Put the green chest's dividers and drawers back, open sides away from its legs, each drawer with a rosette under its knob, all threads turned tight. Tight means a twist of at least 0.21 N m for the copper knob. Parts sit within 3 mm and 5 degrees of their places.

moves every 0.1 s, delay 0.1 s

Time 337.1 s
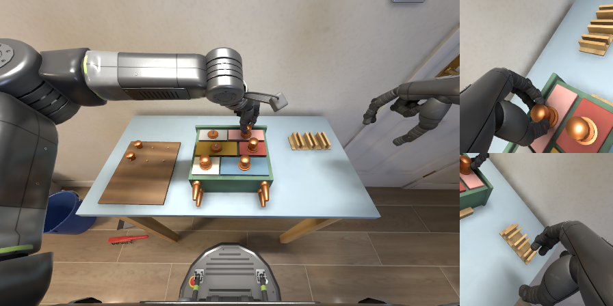C553 R588560315500600500466500594054t515512625i524581625m506582625r490540566l478539559e640546237 L515584340500600500445500417020t516470624i524436625m506435625r490459557l479460552e423533305 E500546

L499499500501546500500t500480494r500499499l500499499
L499499500501546500500e503520504
L500499500500546500500
L500499499500547500500
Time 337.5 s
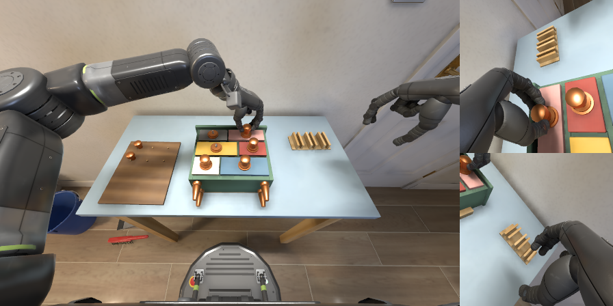C553 R588560315500600500466500594054t515512625i524581625m506582625r490540566l478539559e640546237 L515584340500600500405500467020t516470624i524436625m506436625r490458556l478458551e419542305 E500546

L500499499500551500500e533516510
L500499499500555500500
L500499499500558500500
L500499498501561500500
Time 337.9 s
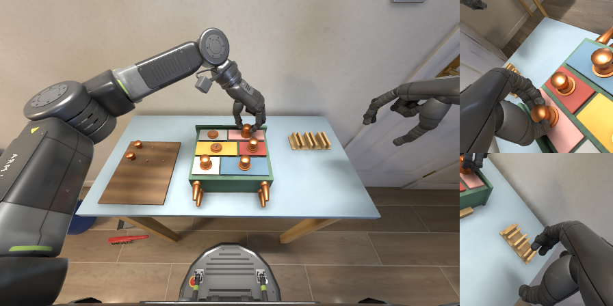C553 R588560315500600500466500594054t515512625i524581625m506582625r490540566l478539559e640546237 L515583340500600500407500536020t516471624i524436625m506436625r490458556l478458551e431548309 E500546

L500500498501562501500e573484499
L499499498500559501500e574477492
L499498498500538501500
hold
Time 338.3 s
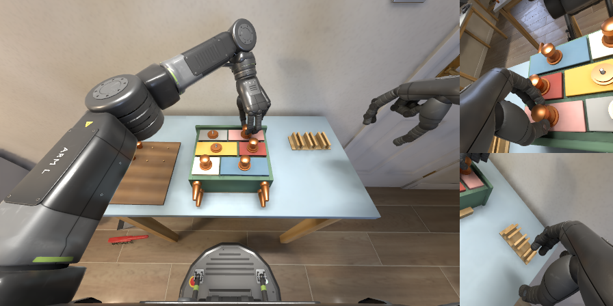C553 R588560315500600500466500594054t515512625i524581625m506582625r490540566l478539559e640546237 L515584340501600500465500594020t516470624i524436625m506436625r490458556l478458551e458544310 E500546

Lt498480493r500499500
hold
hold
hold
